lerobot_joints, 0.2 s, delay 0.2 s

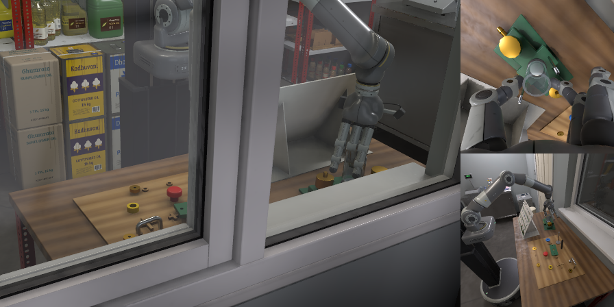R joints -17 54 -5 65 -16 72 51, 736 177 947, 0 0 -100, 52 -85 0, 48, tips 0 -38 176, 30 108 170, 0 34 178, -30 102 174. Torso joints 801. Base. Camera 1800 -945 1641, -75 51 -43, 54 84 6
{"j1.pos": -17.1, "j2.pos": 54.4, "j3.pos": -4.5, "j4.pos": 65.0, "j5.pos": -15.8, "j6.pos": 71.7, "j7.pos": 51.3, "grip.pos": 32, "thumb_x.pos": 0.0, "thumb_y.pos": -37.8, "thumb_z.pos": 175.7, "index_x.pos": 30.3, "index_y.pos": 107.9, "index_z.pos": 170.4, "middle_x.pos": 0.0, "middle_y.pos": 33.6, "middle_z.pos": 177.9, "ring_x.pos": -30.3, "ring_y.pos": 102.0, "ring_z.pos": 173.9, "t1.pos": 801.3, "forward.pos": 0.0, "left.pos": 0.0, "turn_left.pos": 0.0}

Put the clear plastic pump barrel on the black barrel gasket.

{"j1.pos": -17.2, "j2.pos": 54.8, "j3.pos": -4.5, "j4.pos": 65.3, "j5.pos": -15.5, "j6.pos": 70.5, "j7.pos": 51.8, "grip.pos": 22, "thumb_x.pos": 0.0, "thumb_y.pos": -27.4, "thumb_z.pos": 173.7, "index_x.pos": 30.3, "index_y.pos": 108.1, "index_z.pos": 170.5, "middle_x.pos": 0.0, "middle_y.pos": 18.6, "middle_z.pos": 173.9, "ring_x.pos": -30.3, "ring_y.pos": 108.0, "ring_z.pos": 169.5, "t1.pos": 801.4, "forward.pos": 0.0, "left.pos": 0.0, "turn_left.pos": 0.0}
